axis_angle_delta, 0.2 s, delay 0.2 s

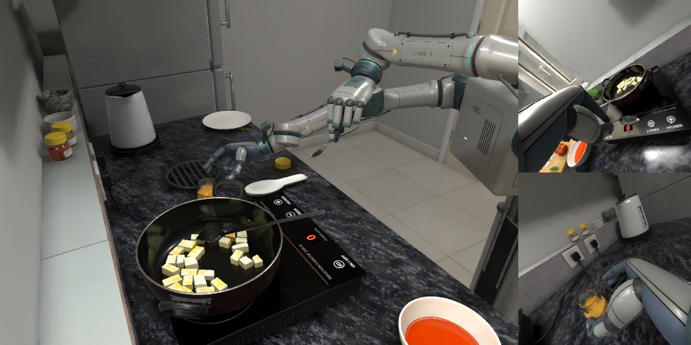R 830 -14 73, 58 66 -47, 75 -66 0, 72, tips 15 4 122, 24 91 122, 6 91 123, -8 31 78, -18 32 71. L 549 156 253, 16 22 -96, -62 -73 -28, 0, tips 16 -42 122, 17 -57 121, 7 -33 71, -7 -29 64, -17 -31 57. Camera 720 883 592, 0 -86 -50, -100 2 -3

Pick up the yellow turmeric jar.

right position: 0.3 0.2 -0.4; gripper: 7.1; thumb: 0.0 0.0 0.0; index: 0.0 0.0 0.0; middle: 0.0 0.0 -0.1; ring: 0.0 0.0 0.0; little: 0.0 0.0 0.1
left position: 0.0 0.0 0.0; rotation: -0.21 -0.48 0.85 0.1; gripper: 0.0; thumb: 0.1 -1.0 -0.3; index: 0.1 0.6 -0.2; middle: 0.0 0.0 -0.1; ring: 0.0 0.0 0.0; little: 0.1 0.0 0.0
